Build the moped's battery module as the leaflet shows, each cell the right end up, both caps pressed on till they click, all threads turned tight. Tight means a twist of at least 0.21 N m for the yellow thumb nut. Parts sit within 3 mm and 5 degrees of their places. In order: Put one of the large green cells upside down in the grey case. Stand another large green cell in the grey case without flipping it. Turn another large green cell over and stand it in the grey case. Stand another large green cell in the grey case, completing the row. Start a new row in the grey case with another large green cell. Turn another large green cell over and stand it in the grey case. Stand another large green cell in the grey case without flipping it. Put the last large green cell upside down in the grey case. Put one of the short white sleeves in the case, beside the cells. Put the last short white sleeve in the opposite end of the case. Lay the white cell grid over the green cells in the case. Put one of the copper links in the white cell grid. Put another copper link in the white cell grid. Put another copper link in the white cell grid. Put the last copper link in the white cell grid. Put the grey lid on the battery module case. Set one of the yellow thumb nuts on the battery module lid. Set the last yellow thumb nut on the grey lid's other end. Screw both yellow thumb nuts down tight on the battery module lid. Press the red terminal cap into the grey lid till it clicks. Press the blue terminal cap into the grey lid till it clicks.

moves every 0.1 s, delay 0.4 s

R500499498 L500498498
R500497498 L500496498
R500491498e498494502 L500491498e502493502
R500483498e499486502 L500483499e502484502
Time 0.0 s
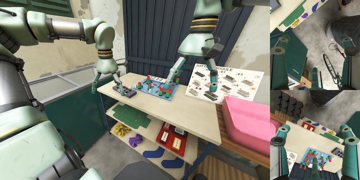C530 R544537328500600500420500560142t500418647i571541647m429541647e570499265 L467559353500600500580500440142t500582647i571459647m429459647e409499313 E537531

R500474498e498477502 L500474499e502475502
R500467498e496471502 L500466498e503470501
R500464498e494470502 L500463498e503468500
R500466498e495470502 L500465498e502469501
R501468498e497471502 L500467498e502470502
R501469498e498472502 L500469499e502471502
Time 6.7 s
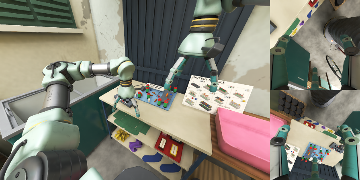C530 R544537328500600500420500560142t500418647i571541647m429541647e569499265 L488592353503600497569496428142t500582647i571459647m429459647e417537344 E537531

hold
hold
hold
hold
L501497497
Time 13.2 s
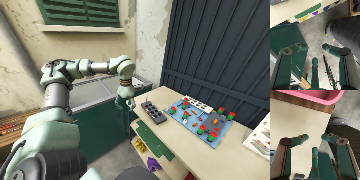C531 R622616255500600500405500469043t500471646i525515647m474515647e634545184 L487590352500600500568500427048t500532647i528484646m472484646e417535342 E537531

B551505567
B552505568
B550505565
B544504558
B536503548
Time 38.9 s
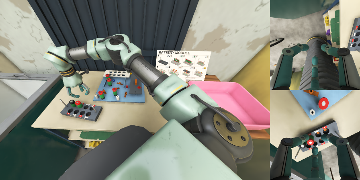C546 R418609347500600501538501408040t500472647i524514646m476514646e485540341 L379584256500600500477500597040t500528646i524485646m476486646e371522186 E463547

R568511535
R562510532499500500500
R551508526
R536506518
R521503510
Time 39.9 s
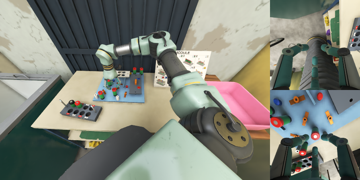C546 R459617369500600500538500408040t500472647i524514646m476514646e527542358 L379584255500600500477500597040t500528646i524485646m476486646e370522185 E463547

hold
hold
R500499500
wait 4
R501508498t500498500i501501500m499501500
R501517497
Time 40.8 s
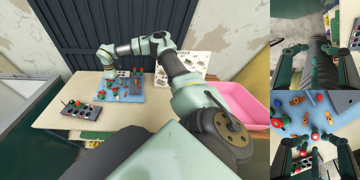C546 R459617370500600500538500408040t500472647i524514646m476514646e527542359 L379584255500600500477500597040t500528646i524485646m476486646e370522185 E463547

R501525497
R501525498m499500500
R501518499
hold
hold
hold
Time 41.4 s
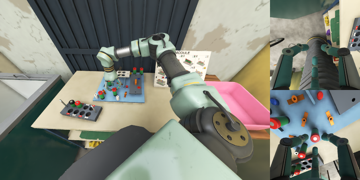C546 R459621369500600500538500408042t500471647i525515646m475515646e527544359 L379584255500600500477500597040t500528646i524485646m476486646e370522185 E463547

hold
Rt500505500i497498500m503498500 Lt500504500i503499500m496498500
Rt500511500i490494500m510494500
Rt500506498i493496498m508496498
Rt500503500i499499500m502499500
Rt500504499i497498499m503498499
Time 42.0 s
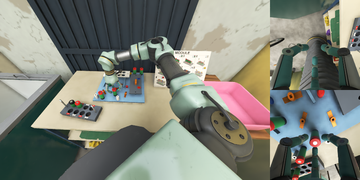C546 R459626369500600500538500408043t500471647i525515646m474515646e526547359 L379584255500600500477500597040t500528646i524485646m476486646e370522185 E463547

Rt500514495i484491493m515491493
Rt500522489i473484484m526485484
Rt500525486i469482479m530483479
R501497499i470482480m529484480 L501499500500500499500
R501488498500500501500 L504498503501499497500
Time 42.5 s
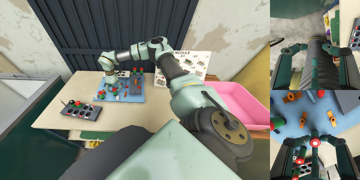C546 R459626369500600500538500408030t500478647i520512646m480511646e526547359 L379584255500600500477500597047t500532646i527484646m472484646e370522185 E463547

R501478496499499503500 L507498506503498493500
R500470490496498508500 L513498511505497488500
R498467482493497514500 L517499515507495483500
R497470476491497519500 L520500518508495480500
R496474473489496521500 L521500520509494478500
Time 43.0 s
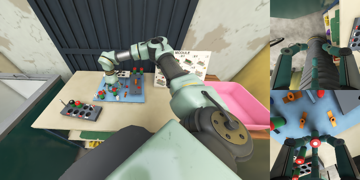C546 R459626369500600500538500408025t500480646i518511646m482510646e526547359 L379584256501600500477500597047t500532646i527484646m472484646e370522185 E463547

R497478472488496522500 L522500521510494478500
R496479472488496523500 L522500521510493477500
R496480472488496523500 L522499521510493477500
R496480472488496523500 L522499521510493477500
R496480472488495523500 L522499521510493477500
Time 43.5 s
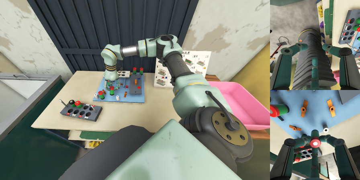C546 R457615362483598491541499409025t500480646i518511646m482510646e537546360 L385584262521597509472497596047t500532646i527484646m472484646e368527186 E463547

R496481472488495523500 L523500521510494477500
R496481472488495523500 L523501520509494477500
R496481472488496523500 L523501521509494477500e496517503
R496481472488496523500i471482479m530485480 L522500521509493477500e496519504
R495481471489496523500 L522500521510493477500e496521505
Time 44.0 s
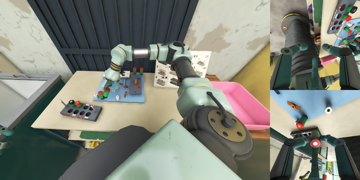C546 R454607351456586474547498412025t500480646i518511646m482510646e551553360 L394584271548584525462495592047t500532646i527484646m472484646e366535186 E463547

R495481471489496523500 L522501520510493478500e496524506
R495481471489496522500 L523501520510493478500e497524506
R495481471488496522500 L523501520510493477500
R495482471488495523500 L524501521510493477500
R494481472488495523500 L523501521509493477500
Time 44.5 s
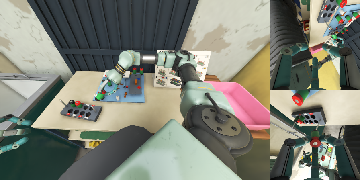C546 R452600340435564459553500415025t500481646i518511646m482510646e560563357 L403584280568562538453497588047t500532646i527484646m472484646e364543187 E463547

R494481472488496523500 L524501521509493477500
R494482471488496523500 L524502521509493477500
R494483472488496522500 L524501521509494478500
R495485476490496519500 L528501523508494481500
R496488481492497515500 L531500525507495485500
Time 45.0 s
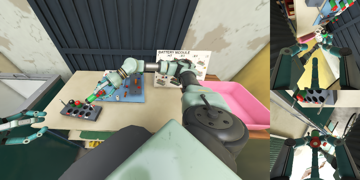C546 R449591328423535447558503418025t500481646i518511646m482510646e565574355 L413583289579533551445501584047t500532646i527484646m472484646e363552189 E463547

R498491488 L533500525
L532499524503498495500
R501497497499500502500 L529499521501499498500
L525499517
L518499511
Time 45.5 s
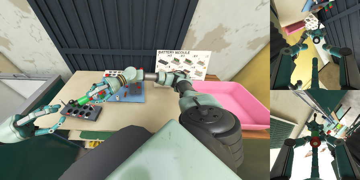C546 R446585319420507440560507421025t500481646i519511646m482510646e563589350 L421583297580507559440508580047t500532646i527484646m472484646e363566195 E463547

Rt500523488i470483479
hold
hold
hold
Lt500493500i493504500m507504500
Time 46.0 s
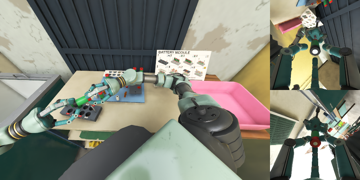C546 R446584317421500439561508421025t500481646i519511646m482510646e563592349 L433583307579500561439509579047t500532646i527484646m472484646e364572205 E463547

Lt500489500i490506500m510505500
Lt500489500i490506500m510505500
Lt500498500i496502499m504502499
Lt500491496i488507494m511507494
Lt500483492i479512487m520512488
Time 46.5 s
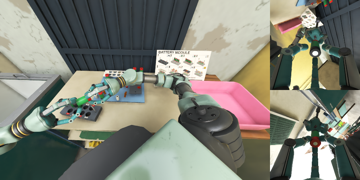C546 R446584317421500439561508421025t500481646i518511646m482510646e563592349 L434584307579500561439509579040t500528646i524486647m475486646e364572206 E463547

Lt500479489i475515483m524514484
Lt500482491i479513487m521512488
L500498499t500485493i481511489m518511490
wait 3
Rt500517491i476487485m523488486 Lt500481490i477514485m522513486
Rt500506497i491495496m509496496 Lt500485493i481512489m518511490
Rt500499500i501500500m499500500 Lt500484492i480513488m519512489
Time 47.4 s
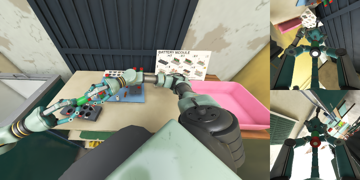C546 R446584317421500439561508421025t500481646i518511646m482510646e563592349 L434583307579500561439509579025t500522646i518490645m482490645e364572206 E463547

Rt500498500i501501500m498501500 Lt500485493i481512489m518511490
Rt500497500i502501500m498501500
Rt500497500i503502500m497502500
Rt500491500i507504500m493504500
hold
Ri504502500
hold
R502499500 L500499498
R509499506 L493499494500500501500
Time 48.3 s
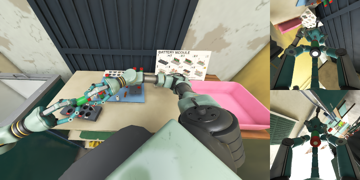C546 R446584317421500439561508421037t500474646i523514646m477513646e563592349 L434583307579500561439509579025t500522646i518490645m482490645e364572206 E463547

R519499513501500500500 L485499490499501503500
R531498521504499496500 L481500494495501508500
R539498525509498492500 L483501502492502513500e496461509
R540496525513497488500 L488502510489503518500
R538496523516496485500 L491503516488504521500
R534496520518495483500 L491504518488503522500
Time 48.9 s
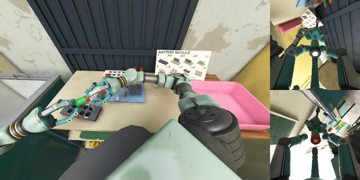C546 R448584318421500439561508421047t500469646i527516646m473516646e565591349 L432584306579501561439509579025t500522646i518490645m482490645e364571204 E463547

R532497519519495482500 L491504518488503522500
R531496518519495482500 L491503517488503522500
R531496517519496482500 L492502517487503522500
R531496516519496482500 L493502518487503523500
R531496516520496482500 L493503518487503523500t500484492i482512489m517512490
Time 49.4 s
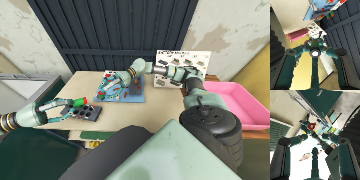C546 R462585328425522438565512425047t500469646i527516646m473516646e575578349 L426587309579526556441506580025t500522646i518490645m482490645e362554210 E463547

R531496517520495482500 L493503518488503523500
R530496517519495482500 L492504518488503522500
R530496516519495482500 L493503518488503522500
R530497516519495482500 L493504518488503522500
R530497516519495482500 L493503518488503522500e536471545
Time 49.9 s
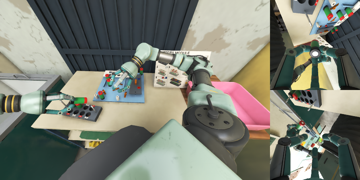C546 R475585335437554444572514432047t500469646i527516646m473516646e579565351 L423590316568557546443503582025t500522646i518490645m482490645e367533224 E463547

R530497516519496482500 L493504518488503522500e535480544
R529497515519496482500 L493504518487503522500e535487543
R529497515520495482500 L493504518488503522500e535493543
R529497515520495482500 L493504518488503522500e536497543
R529497515519495482500 L493504518488503522500e536501543
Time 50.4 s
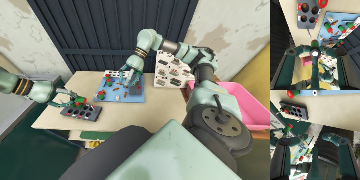C546 R487585343456579458580512441047t500469646i527516646m473516646e579556351 L420592323550581531446500584025t500522645i518490645m482490645e379517240 E463547

R529497514519496482500 L494504518488503522500e537505543
R528498514518496482500 L495505517488503521500i482513489e537509542
R524498512516496485500 L496504514490503518500t500483491i481513488m518513489e533511536
R519498509513497488500 L496503511492502515500t500484492i482512489m517512490e527511528
R512497505
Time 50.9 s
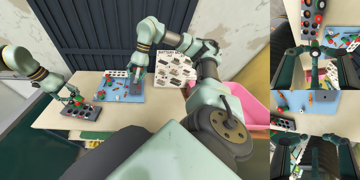C547 R499584350479596479585507448047t500469646i527516646m473516646e578548351 L416595330524596514450500587025t500522645i518490645m482490645e392513256 E463547

R506497501505499496500
R502498499
hold
hold
hold
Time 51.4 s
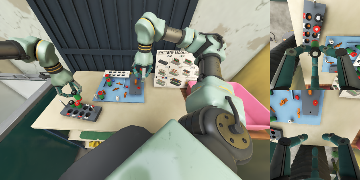C547 R509585356498600498588501453047t500469646i527516646m473516646e577543350 L413597336502600500453501588025t500522645i518490645m482490645e404515268 E463547

hold
hold
R499499498 L500498497
hold
R499499497
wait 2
Li483513490
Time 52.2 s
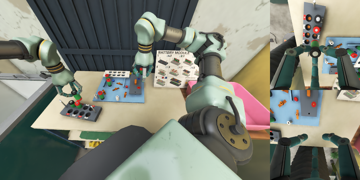C547 R509584356500600500588500453047t500469646i527516646m473516646e577542350 L413597336500600500453500588025t500522645i518490645m482490645e404516269 E463547

hold
L500503498
L500511498501500500500e494514503
L500524497e490522504
L501535497502500500500
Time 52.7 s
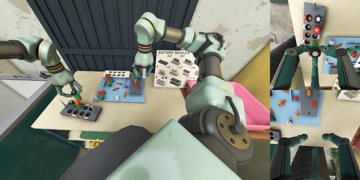C547 R509585356500600500589500454047t500469646i527516646m473516646e577542351 L413597336500600500453500588025t500522645i518490645m482490645e404516269 E463547

L500542497
L501543498
L501540498
L501536498
L500532498e495528506
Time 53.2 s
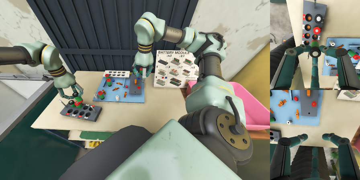C547 R509584356500600500589500453047t500469646i527516646m473516646e577542351 L413603336500600501453500588026t500522645i518491645m482490645e402520269 E463547

L500528498m516513491e494529505
L500524498
L500520498
L500514498
hold
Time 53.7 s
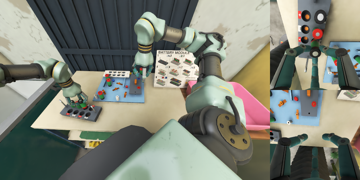C547 R509584356500600500589500453047t500469646i527516646m473516646e577542350 L413619336500600501453499588025t500522645i518491645m482490645e400529272 E463547

hold
hold
hold
R499499499
L500500498
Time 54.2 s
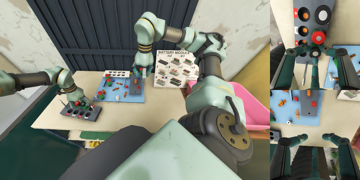C547 R509584356500600500589500453047t500469646i527516646m473516646e577542350 L413627336500600502453499588026t500522645i518491645m482490645e398536273 E463547

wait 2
Rt500502500i498499500m501499500 Lt500487494i487509493m512509493
Rt500504499i494496498m505497498 Lt500495498i495503498m504503498
Rt500502500i498499500m501499500 Lt500501500i501500500m499500500
Rt500504499i494496498m506496498 Lt500502500i502499500m498499500
Rt500498501i501501501m498501501 Lt500503500i503499500m498499500
Rt500504499i495497498m505497499 Li502499500
Rt500498501i503502501m497502502 Lm499499500
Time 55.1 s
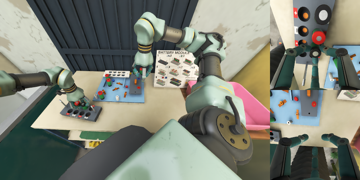C547 R509585356500600500589500453041t500471646i524514646m475514645e577542351 L413627336500600502453499588027t500523646i518490645m481490645e398536273 E463547

Li502498500m498498500
R501498499 L500497499i502498501m497498501
R506496507500499500500i502501501 L499487499t500501501i502498501m497498501
R512493518500497500500 L499474498i502498501
R522489535500495500500 L498454496
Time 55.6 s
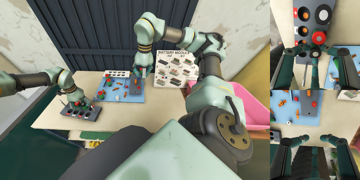C547 R509585356500600500589500453038t500472646i522513645m477513646e577542351 L413628336500600502453499588033t500526646i521489646m479489645e398537273 E463547

R530486548500494500500 L497441490500501500500t500501500
R536484557500493500500 L490439476500503500500
R539483560500492500500 L484447459500505500500
R539483561501492499500 L476460444500507500500
R539482562501492499500 L472470435500508500500
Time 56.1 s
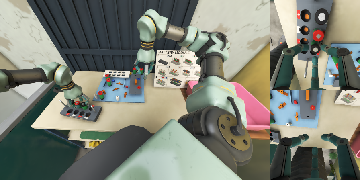C547 R513583362500600500590500456043t500471646i525515647m474515647e579542349 L413620335500600502453499588039t500527647i524486647m476487646e398533272 E463547

R538482562501492499500 L470477431499509500500
R539482563501491499500 L470479430499509500500
R539483562501491500500 L470480430499508500500e468489435
R539484560501492500500 L470480429499508500500e470495432
R532489550501493500500 L470480429499508500500e470503428
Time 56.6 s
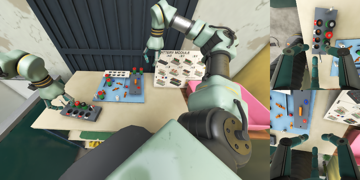C547 R527577387500600499594500466043t500471646i525515647m474515647e583538347 L405602318500600502460498591039t500528646i524486647m476487646e389517256 E463547

R524494538502495499500 L470480429499509500500e475506428
R514498522 L470480429499509500500e477513426
L470480429499509500500e483514426
L470480430499509500500e486519425
L471481432499508500500e491522428
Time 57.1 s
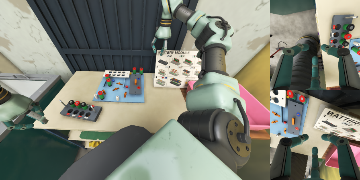C547 R542572410499600498597501476043t500471646i525515647m474515647e574531349 L394594291500600502470498595039t500528646i524486647m476487646e377512229 E463547

L475483441498507500500e494523440
L481487453498506500500e498518454
L488491470e500511474
hold
hold
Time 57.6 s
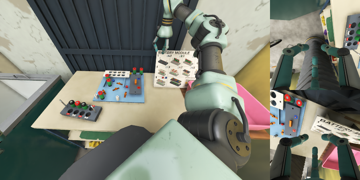C546 R545572415500600500597500478043t500471646i525515647m474515647e571531351 L382587265500600501482499598039t500528646i524486647m476487646e370518198 E463547

hold
L500499499
hold
R500498498
hold
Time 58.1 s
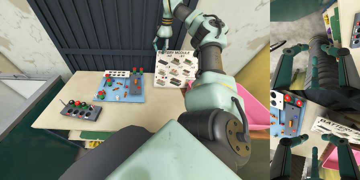C546 R545572415500600500597500478043t500471646i525515647m474515647e570531351 L378584255500600500486500599039t500528646i524486647m476487646e370522185 E463547

hold
R500498499
hold
hold
R500498498
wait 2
B500500503
B501501513
B503502528
B505503544
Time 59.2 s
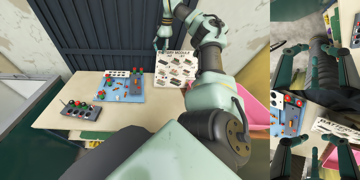C546 R544571415500600500597500478043t500471646i525515647m474515647e570530351 L378584255500600500486500599039t500528646i524486647m476487646e370522185 E463547

B506504557
B506505567
B506506574
B507506578
B507506578
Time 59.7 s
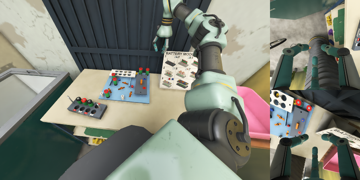C546 R544572415500600500597500478043t500471646i525515647m474515647e572530350 L378584255500600500486500599039t500528646i524486647m476487646e368522188 E463547

B507506575
B506505569
B506504559
B505503547
B503503532
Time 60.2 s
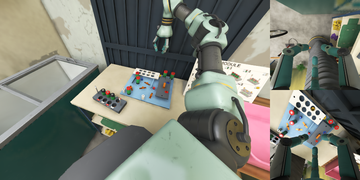C546 R545571415500600500597500478043t500471646i525515647m474515647e574530349 L378584255500600500486500599039t500528646i524486647m476487646e369522189 E463547

B501502517
hold
hold
hold
hold
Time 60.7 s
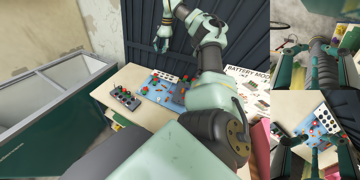C546 R545571415500600500597500478043t500471646i525515647m474515647e571530351 L379584255500600500486500599039t500528646i524486647m476487646e370522185 E463547

hold
hold
hold
hold
hold
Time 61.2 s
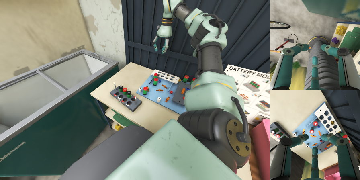C546 R544572415500600500597500478043t500471646i525515647m474515647e570530351 L378584255500600500486500599039t500528646i524486647m476487646e369522185 E463547

hold
hold
R500509499
R500522499
R501541499
R502556500
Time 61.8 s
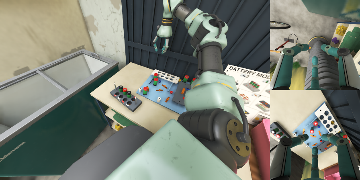C546 R544571415500600500597500478043t500471646i525515647m474515647e570530351 L378584255500600500486500599039t500528646i524486647m476487646e370522185 E463547

R502566501
R502571501
R502572501
R502570500
R501559500
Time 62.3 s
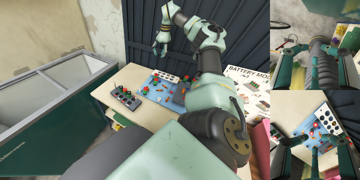C546 R545582416500600500597500478043t500471646i525515647m474515647e573536352 L378584255500600500486500599039t500528646i524486647m476487646e370522185 E463547

R501546499
R501528499
hold
hold
hold
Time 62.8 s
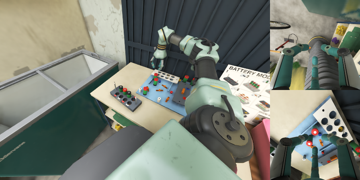C546 R545607416500600500597500478043t500471646i525515647m474515647e576550353 L378584255500600500486500599039t500528646i524486647m476487646e370522185 E463547

hold
R500508498
R499517498
R500525498
R499525499
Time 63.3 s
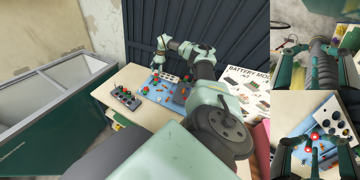C546 R545617417500600500597500478043t500471646i525515647m474515647e576553353 L378584255500600500486500599039t500528646i524486647m476487646e370522185 E463547

R500518499
hold
hold
hold
hold
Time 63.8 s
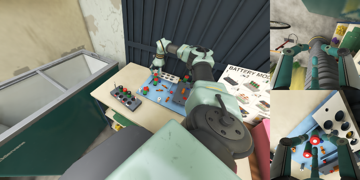C546 R545624416500600500597500478043t500471646i525515647m474515647e576556353 L378584255500600500486500599039t500528646i524486647m476487646e370522185 E463547

Rt500508500i493496500m508496500
Rt500502500i496498499m504498499
Rt500511496i486492494m514492494
Rt500505500i496497500m505497500
Rt500503501i502501501m498501501
Rt500505498i492495496m508495496
